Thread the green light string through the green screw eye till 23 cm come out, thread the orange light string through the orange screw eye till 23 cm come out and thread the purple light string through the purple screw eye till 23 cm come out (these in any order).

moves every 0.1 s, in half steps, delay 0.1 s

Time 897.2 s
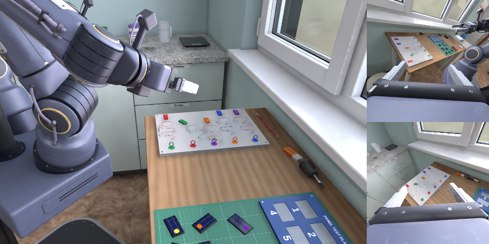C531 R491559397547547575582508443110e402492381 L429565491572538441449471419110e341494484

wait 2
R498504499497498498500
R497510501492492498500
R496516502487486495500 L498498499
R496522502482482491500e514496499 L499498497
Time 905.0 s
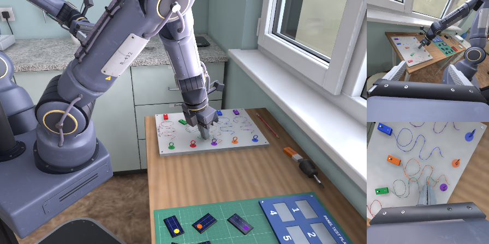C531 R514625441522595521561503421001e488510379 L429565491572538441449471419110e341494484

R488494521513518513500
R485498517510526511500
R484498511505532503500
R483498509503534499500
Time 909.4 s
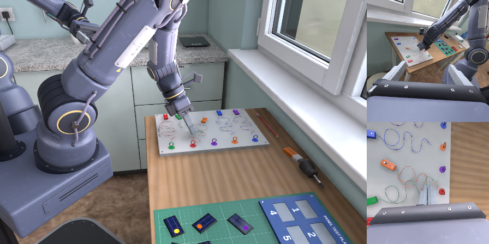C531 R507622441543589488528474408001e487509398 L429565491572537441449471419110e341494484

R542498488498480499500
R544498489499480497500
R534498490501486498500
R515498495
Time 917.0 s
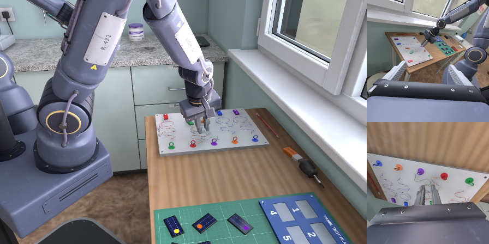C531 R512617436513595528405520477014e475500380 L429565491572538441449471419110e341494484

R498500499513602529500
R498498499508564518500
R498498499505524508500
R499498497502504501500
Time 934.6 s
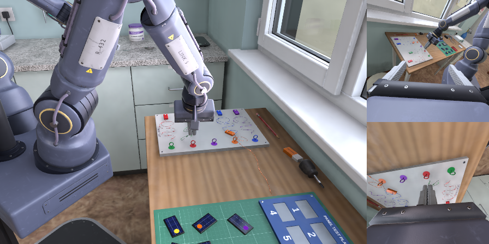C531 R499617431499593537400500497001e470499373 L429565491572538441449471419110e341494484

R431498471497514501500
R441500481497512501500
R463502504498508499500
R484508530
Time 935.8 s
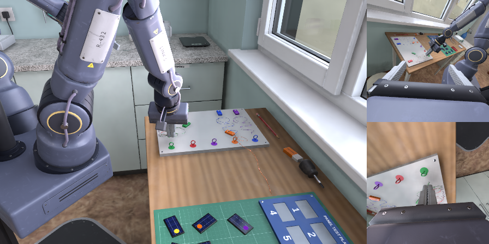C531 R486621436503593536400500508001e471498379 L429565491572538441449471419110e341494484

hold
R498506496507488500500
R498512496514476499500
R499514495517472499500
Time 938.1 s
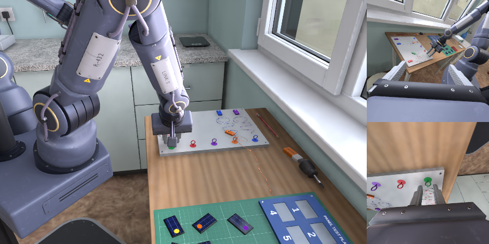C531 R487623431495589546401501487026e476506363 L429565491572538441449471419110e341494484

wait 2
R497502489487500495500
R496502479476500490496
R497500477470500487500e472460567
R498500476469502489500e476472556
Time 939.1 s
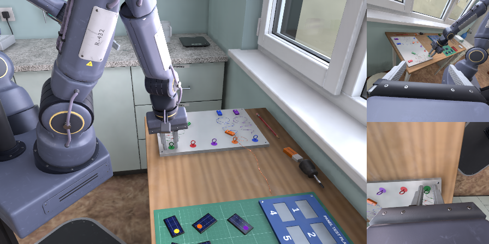C531 R486625423508599513401510487022e470497381 L429565491572537441449471419110e341494484

hold
R498498499500500500478
hold
hold
hold
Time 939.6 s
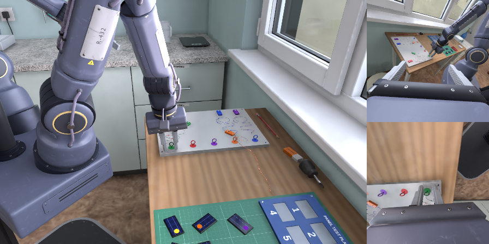C531 R487625423509599512401510487021e470497382 L429565491572538441449471419110e341494484

hold
hold
hold
hold
R501496482
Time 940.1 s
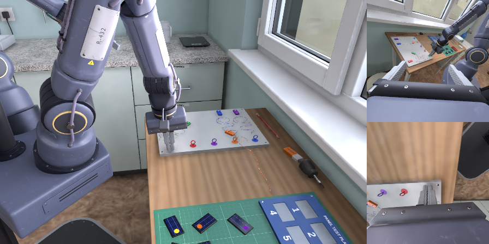C531 R486625423508599512401510487001e470497382 L429565491572538441449471419110e341494484

R505492461498500499500
R514492441492500498500
R521496429486498496500
R527498423481496493500
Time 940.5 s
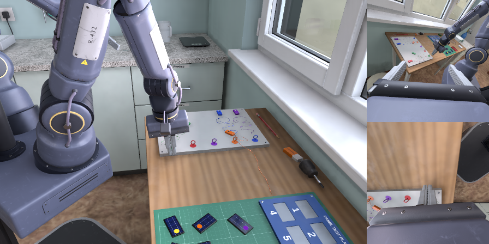C531 R489624414509599508402511486001e467496379 L429565491572537441449471419110e341494484

R530498418479496492500
R531496416476496493500
R532496414476496493500
R531496416476496493500
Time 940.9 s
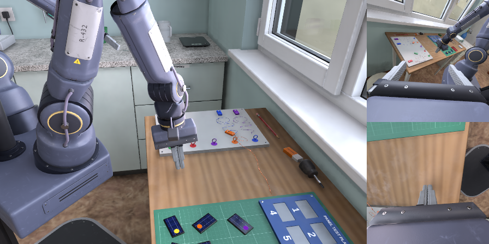C531 R495624398514599494403512481001e464495377 L429565491572537441449471419110e341494484

R527496419478496494500
R526496425481496496500
R525496431486498496500
R521498438489498496500
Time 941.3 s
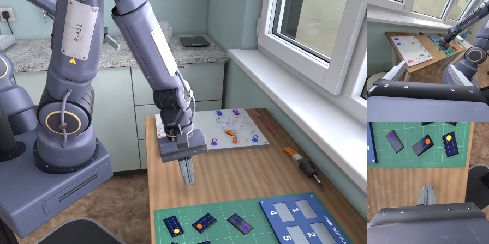C531 R501623380518596480404513477001e464495376 L429565491572538441449471419110e341494484

R520498440490498497500
R520498442492498498500
R518498446492500498500
R509498466
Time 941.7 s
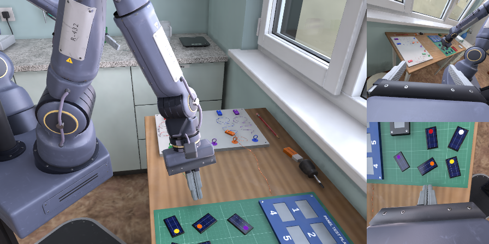C531 R506623368520595474404513475001e465496375 L429565491572538441449471419110e341494484

R502498485
hold
hold
hold
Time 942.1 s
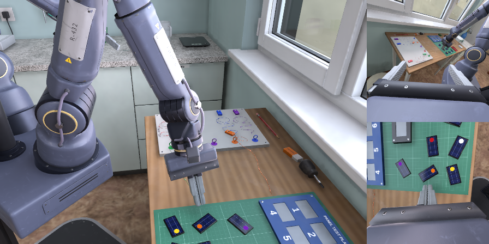C531 R506623366520594473404513475001e465496375 L429565491572538441449471419110e341494484

hold
hold
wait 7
R500498500500500500515
hold
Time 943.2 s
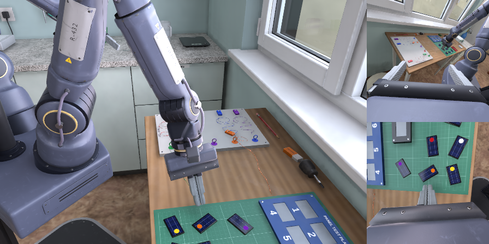C531 R506623366520594473404513475001e465496375 L429565491572538441449471419110e341494484

hold
hold
hold
hold
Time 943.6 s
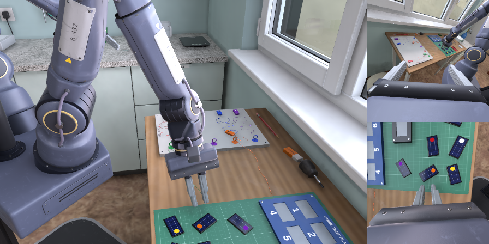C531 R506623366520594473404513475016e465496375 L429565491572538441449471419110e341494484

hold
hold
R503466514507498497500
R511438532513496494510
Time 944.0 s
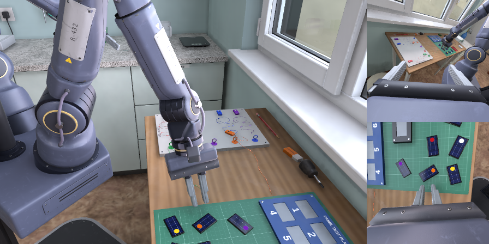C531 R506623366520594473404513475016e465496375 L429565491572538441449471419110e341494484

R520440561516496493500
R527466584517498494500
R536484603519500495500
R538490611521502496500
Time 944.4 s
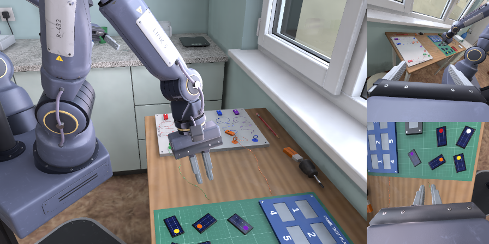C531 R511612381525596485405521475023e455492374 L429565491572538441449471419110e341494484

R538492611521500496500
R538492611519500495500
R538494611520500493500
R538496609520500493500
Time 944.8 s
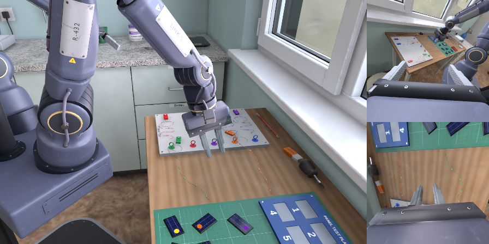C531 R520611404528596498406526479026e464495377 L429565491572538441449471419110e341494484

R538496611520500493500
R537498613518500497500
R535502609514500504500
R534504607510500511500
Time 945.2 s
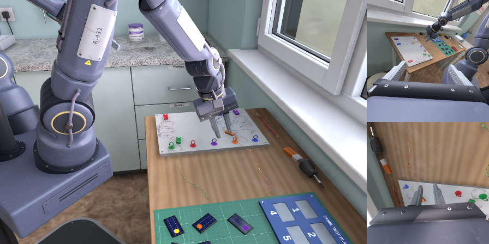C531 R528611427530595510407532483026e474499384 L429565491572538441449471419110e341494484

R533506606505500515500e566544542
R533508606504500516500
R531512605504500516500
R531512605504500516500
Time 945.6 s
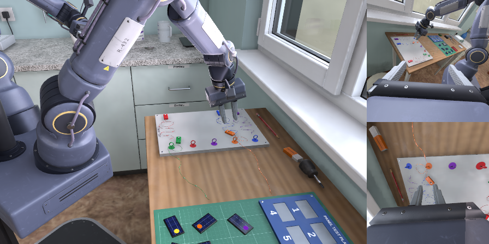C531 R536613450520597514404522484026e488509394 L429565491572538442449471419110e341494484

R532512607505500515500
R533512608505500515500
R531514605504500516500
R530512599503500514500
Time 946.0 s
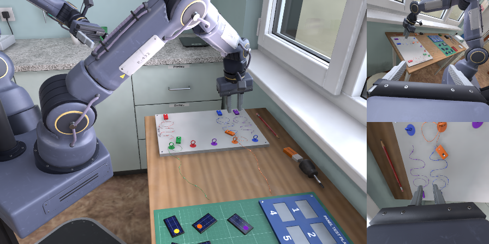C531 R543616472508598516402510484026e498524408 L429565491572538441449471419110e341494484

R519506562502500508500
R507500523
hold
hold
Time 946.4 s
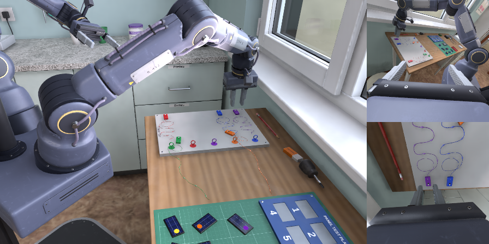C531 R546617483502598517401505484026e501531414 L429565491572538441449471419110e341494484

R499510497
R501520498
R501526498500498500500
R501524498
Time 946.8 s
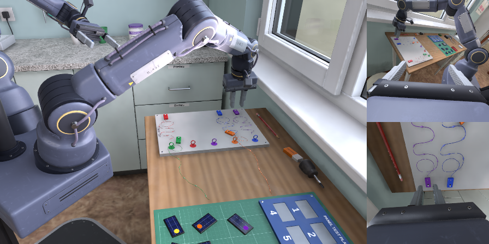C531 R546620483502598518401505484026e502532415 L429565491572538441449471419110e341494484

R499524497
R498522499
R498512499
hold
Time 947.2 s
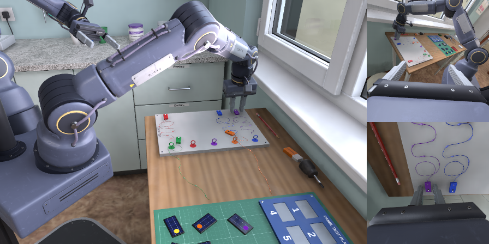C531 R547625483502598518401505483026e503535415 L429565491572538441449471419110e341494484

R499498497
R498498499500500500474
R498498499
hold
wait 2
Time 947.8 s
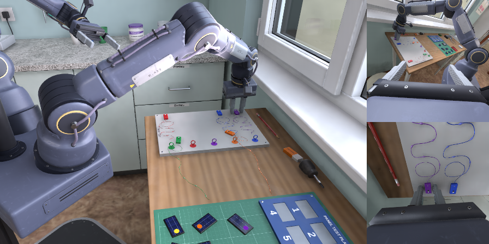C531 R547626483502598517401505484022e503535415 L429565491572538441449471419110e341494484

hold
hold
hold
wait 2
R496472495492500493500
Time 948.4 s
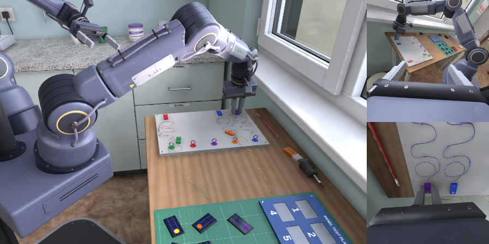C531 R547626483502598518401505484015e503535415 L429565491572538441449471419110e341494484

R495448492485502486500
R492432493481502484500
R491434492479502485500
R491436492479502485500
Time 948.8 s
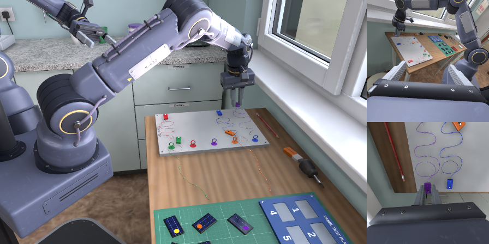C531 R546614481512599505402512483015e496526419 L429565491572537441449471419110e341494484

R486438492480502486500
R470454487484502488500
R451472485488502493500
R429490483e475462483
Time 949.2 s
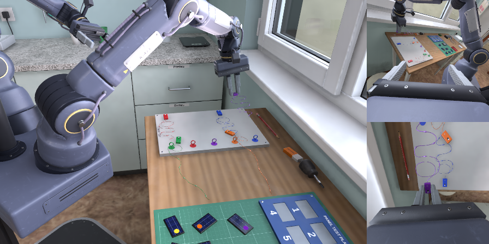C531 R540604479520598494403519483015e489519421 L429565491572537441449471419110e341494484

R413502481498502499500e476462478
R406510479
R409514481500502500500
R432518485504502505500
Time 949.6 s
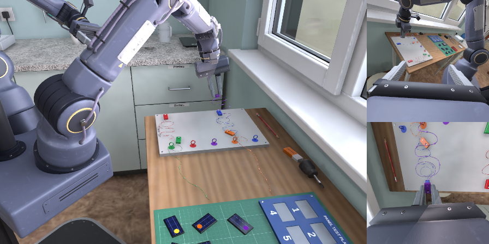C531 R521606476521597493403520484015e483510416 L429565491572537441449471419110e341494484

R460522493508502507500
R479526497511500509500
R486528501511498509500
R490530501513498510500
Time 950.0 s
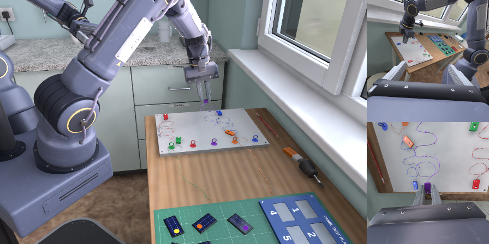C531 R516611475517599498402516485015e483510414 L429565491572537441449471419110e341494484

R490532501513500510500
R493530500514500508500
R493528500512498507500
R493530500512498507500
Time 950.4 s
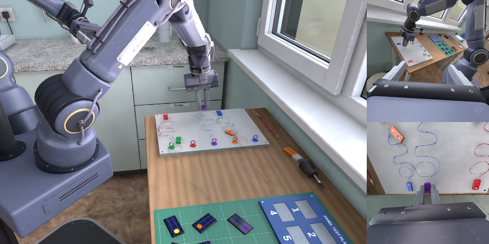C531 R514618475510599508402511486015e487512412 L429565491572537441449471419110e341494484

R492530502513500510500
R492530502513500510500
R493528500512500507511
R496516500509500505500
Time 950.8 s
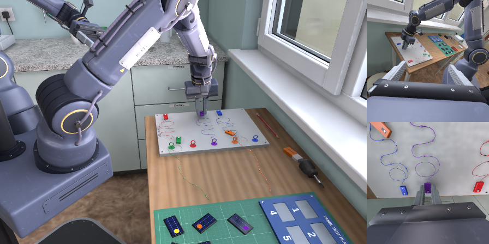C531 R513625476503599516401506486015e491516410 L429565491572538441449471419110e341494484

hold
hold
hold
R498498499
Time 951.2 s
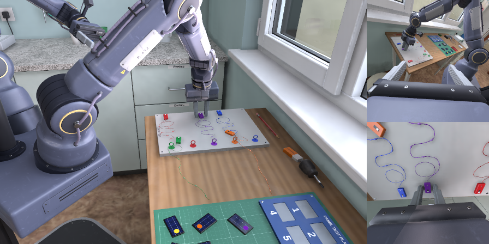C531 R512625476502598518401505486026e492516409 L429565491572537441449471419110e341494484

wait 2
R508474479503504490490
R517450459507512481500
R522450443507520476500
R522470439507528481500
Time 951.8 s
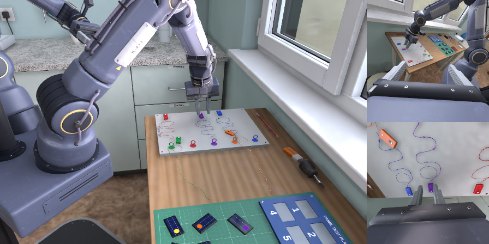C531 R515618469514597521401516494021e485508404 L429565491572537441449471419110e341494484

R524482435506532485500
R524488433507530492500
R519496432510524506500
R516502435513520522500
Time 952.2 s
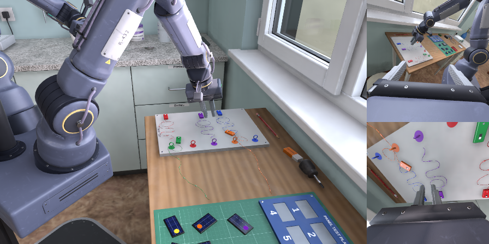C531 R520616456523595522403520516016e479503397 L429565491572537441449471419110e341494484

R515504436515518530500
R512502444513516529500
R507500465510510518500
hold
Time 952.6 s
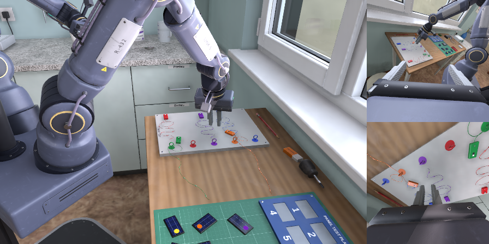C531 R523617445509595529404500528016e483505384 L429565491572538441449471419110e341494484

hold
hold
hold
R499512497500500500497
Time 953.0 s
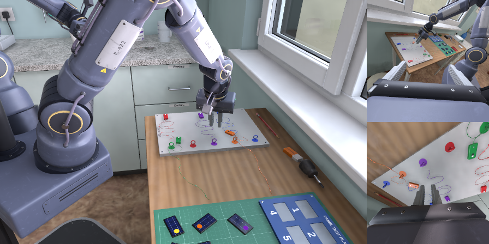C531 R523617445509595530404500528016e483505384 L429565491572538441449471419110e341494484

R499526497
R498534499500502500500
R498532499
R498524499
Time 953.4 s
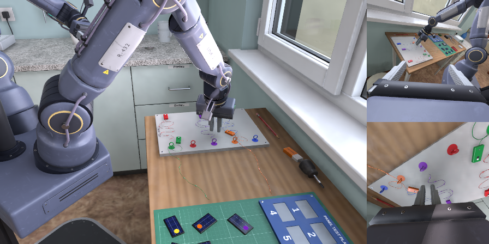C531 R523622445509595530404500528013e486507385 L429565491572538441449471419110e341494484

R497516498
R498508499
R498506499
hold
